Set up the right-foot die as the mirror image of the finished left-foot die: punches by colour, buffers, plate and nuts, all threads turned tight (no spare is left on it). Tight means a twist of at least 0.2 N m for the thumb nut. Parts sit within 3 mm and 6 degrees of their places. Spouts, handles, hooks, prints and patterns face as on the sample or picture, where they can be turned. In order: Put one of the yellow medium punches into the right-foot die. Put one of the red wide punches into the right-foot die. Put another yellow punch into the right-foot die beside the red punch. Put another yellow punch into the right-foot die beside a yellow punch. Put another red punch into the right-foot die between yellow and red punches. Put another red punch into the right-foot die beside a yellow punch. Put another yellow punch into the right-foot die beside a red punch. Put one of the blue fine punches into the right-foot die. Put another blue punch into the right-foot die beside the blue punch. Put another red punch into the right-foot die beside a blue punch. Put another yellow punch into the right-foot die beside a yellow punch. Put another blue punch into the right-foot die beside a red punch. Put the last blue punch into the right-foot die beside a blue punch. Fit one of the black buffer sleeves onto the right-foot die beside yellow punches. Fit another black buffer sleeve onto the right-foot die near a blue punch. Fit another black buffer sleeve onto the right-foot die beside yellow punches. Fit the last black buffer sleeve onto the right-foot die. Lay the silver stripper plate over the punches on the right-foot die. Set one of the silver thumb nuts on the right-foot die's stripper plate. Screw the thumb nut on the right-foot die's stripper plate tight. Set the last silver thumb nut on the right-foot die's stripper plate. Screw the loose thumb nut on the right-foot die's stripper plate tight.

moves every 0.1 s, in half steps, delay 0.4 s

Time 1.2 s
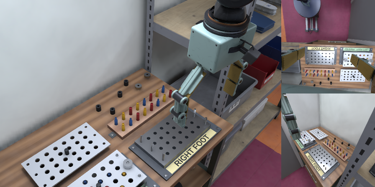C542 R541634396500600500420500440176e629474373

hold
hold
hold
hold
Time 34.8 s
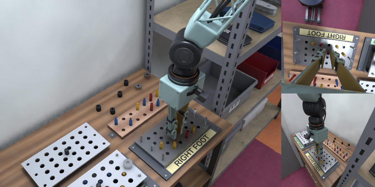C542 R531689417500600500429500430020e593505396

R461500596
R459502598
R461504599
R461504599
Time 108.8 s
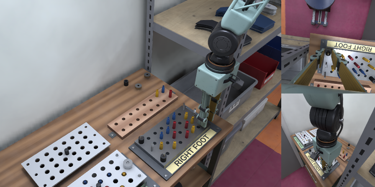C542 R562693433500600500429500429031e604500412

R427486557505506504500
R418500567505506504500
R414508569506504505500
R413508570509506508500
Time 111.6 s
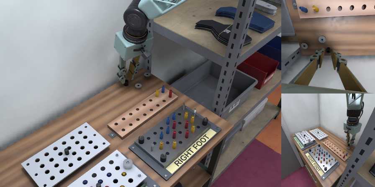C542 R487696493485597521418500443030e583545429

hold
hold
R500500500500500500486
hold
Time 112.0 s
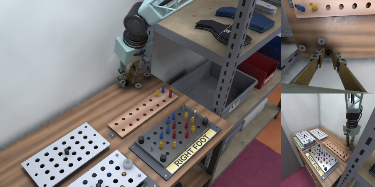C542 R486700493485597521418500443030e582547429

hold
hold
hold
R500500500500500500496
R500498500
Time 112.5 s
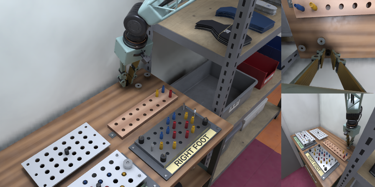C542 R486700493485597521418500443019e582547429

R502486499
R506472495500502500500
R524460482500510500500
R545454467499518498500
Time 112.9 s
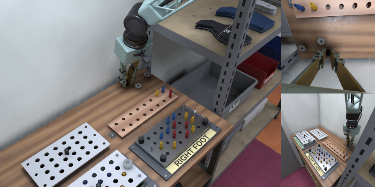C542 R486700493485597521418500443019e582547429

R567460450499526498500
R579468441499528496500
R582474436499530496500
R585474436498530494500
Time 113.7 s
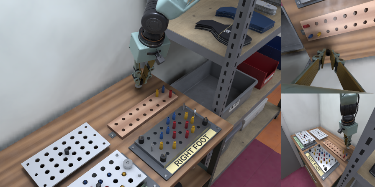C542 R509687476489596526405498468019e591520418

R585478436498530494500
R582482439498530494500
R571496447498526494500
R553514461496522495500
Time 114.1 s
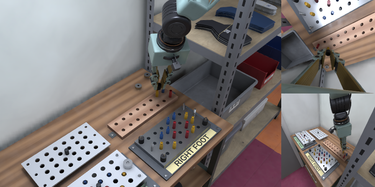C542 R524682464494596527401497487019e597506410

R530530477496514495500
R513532490
R502522499
hold
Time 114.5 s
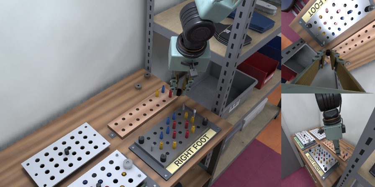C542 R540679452500596527400498506019e601499404

hold
hold
R500510500
R500518500
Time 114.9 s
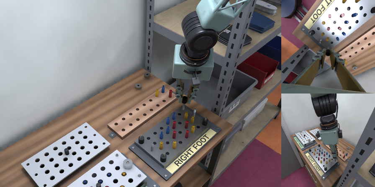C542 R543684450503597526401500511019e598502404

R500526500
R502526499
R500528500
R500526500
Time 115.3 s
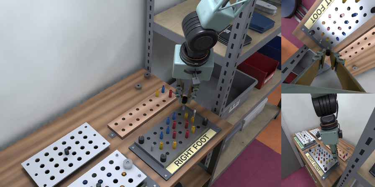C542 R543685450503597526401500511019e598503405

R500524500
R500520500
R500512500
hold
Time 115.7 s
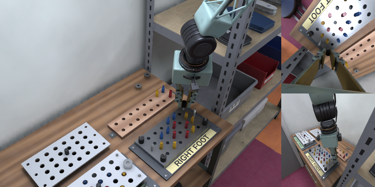C542 R543692450503597526401500511019e595507406

R500502500
R500502500500502500500
hold
hold
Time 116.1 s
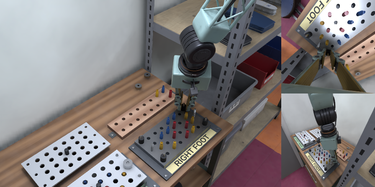C542 R543694450503597526401500510019e593509406

R500502500500500500511
hold
hold
hold
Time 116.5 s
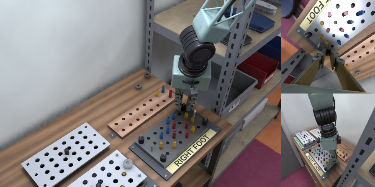C542 R543694450503597526401500511019e593509406

R500496500
R500484500
R499468498
R487458493500496500500
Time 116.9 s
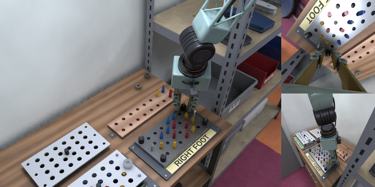C542 R543695450503597526401500511030e593510406

R469458483497490500500
R440468468495484496500
R413480456493480498500
R398494448493476498500
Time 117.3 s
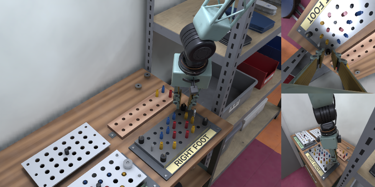C542 R543690450503597526401500511030e596506405

R398496448493474498500
R397496446492474499500
R397500446492474499500
R398498448493474501500
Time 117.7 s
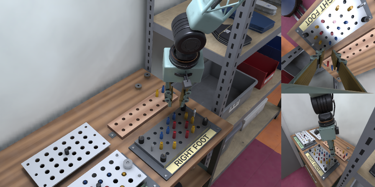C542 R526684441501598522400502496030e592507399

R397498446493474501500
R397498446491474502500
R395500447491474502500
R397500449491474502500
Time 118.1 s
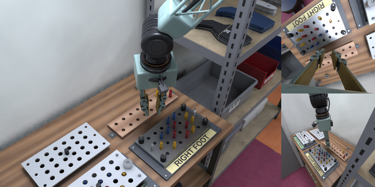C542 R507683431501598517402505479030e584516393

R397500446491476502500
R398498448491476502500
R398498448492474503500
R401500451492476503500
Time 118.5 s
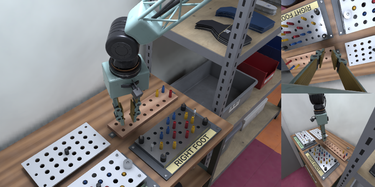C542 R485682419500599512408505461030e575529388

R409502455494478502500
R418506460494480502500
R430510466494482502500
R438512472495484504500
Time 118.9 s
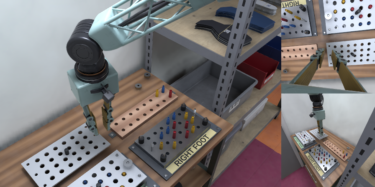C542 R461681406500600505418503443030e566547383

R450520478495488504500
R468526485497494502500
R482524494
R492514499500500503500
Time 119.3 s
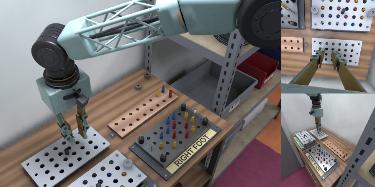C542 R447681399501600502426502433030e558570380

hold
hold
hold
hold
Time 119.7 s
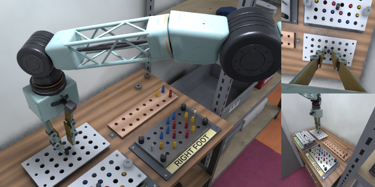C542 R441686396501600500429501430030e556582379

R500508500
R500520500
R498528501
R498528501
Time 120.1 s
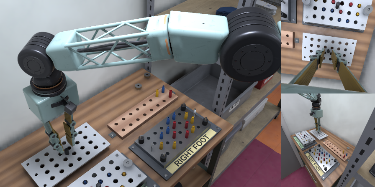C542 R441686396500600500429500430030e556581379

R500526500
R500522500
R500512500
hold
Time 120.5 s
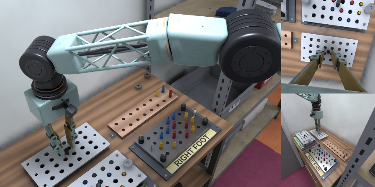C542 R441690397500600500429500430030e556584379

R500500500
hold
R500500500500500500470
hold
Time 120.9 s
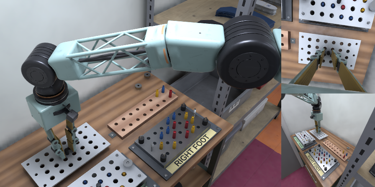C542 R441694397500600500429500430030e556586379

hold
hold
hold
hold
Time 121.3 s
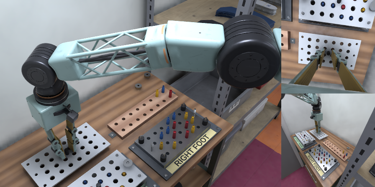C542 R441694397500600500429500430022e556585379

hold
hold
hold
R500490500
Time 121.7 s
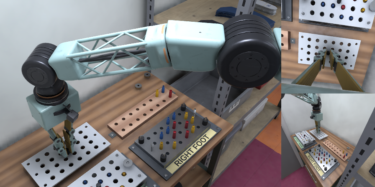C542 R441694397500600500429500430012e556585380

R502478499
R514462505
R530454509
R552460515
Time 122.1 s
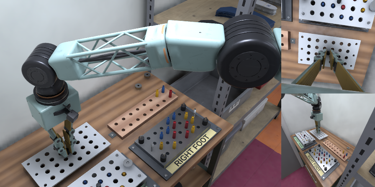C542 R441694397500600500429500430012e556585379

R568472518
R577480521
R590482524
R601484528
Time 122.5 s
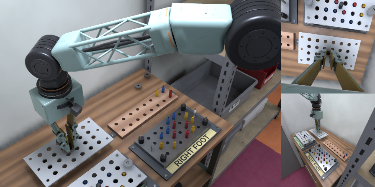C542 R447686398499600501429500430012e559566380

R606484529
R606484529
R605484530
R603486528
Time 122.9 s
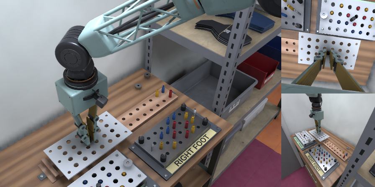C542 R468683404497600501429498430012e569540384

R602486530
R602486530
R603486528
R603488528
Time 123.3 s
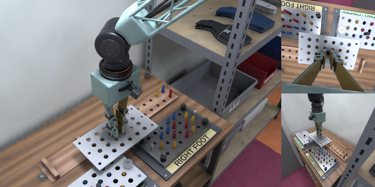C542 R491681410497600500429498430012e579521388

R605486530
R599488529
R591498525
R574510521
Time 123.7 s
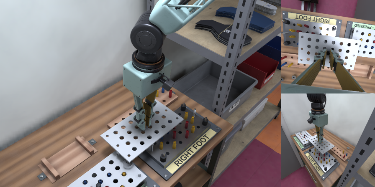C542 R510679416497600500429498430012e590508393

R544520514
R519522505
R504516502
hold
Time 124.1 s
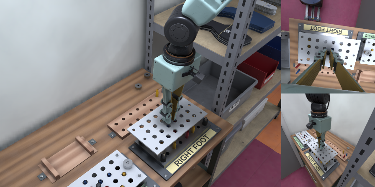C542 R531679421498600500429499430012e598499397

hold
hold
R500498500
R499502498
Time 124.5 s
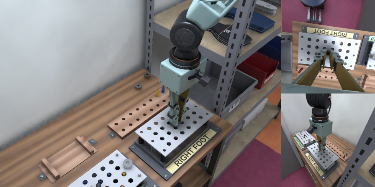C542 R532682422500600500429500430012e597501398

R499508498
R500510500
R500508500
R500508500
R500510500
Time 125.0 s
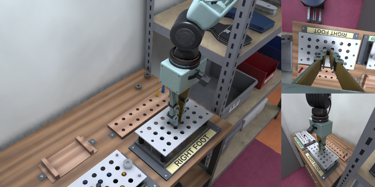C542 R532682422500600500429500430012e596502398

R500510500
R500508500
R500508500
R500510500
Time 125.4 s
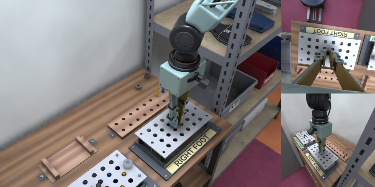C542 R532685422500600500429500430012e595503399

R500508500
R500504500
hold
hold
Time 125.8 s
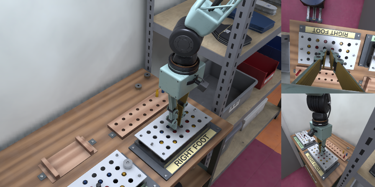C542 R532688422500600500429500430012e594505399

R502502499500500500527
hold
hold
hold
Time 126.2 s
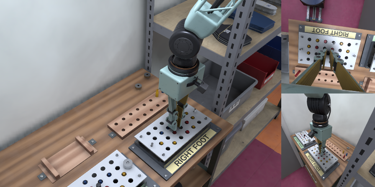C542 R532688422500600500429500430012e594506399

hold
hold
R498492501
R498478501
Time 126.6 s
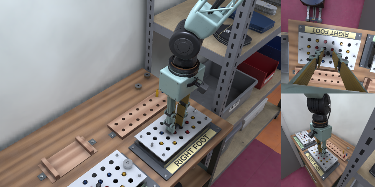C542 R532689422500600500429500430040e594506399

R498466507500498500500
R492462516499490498500
R483472534500482497500
R474488551499472496500
R470500562498466494500
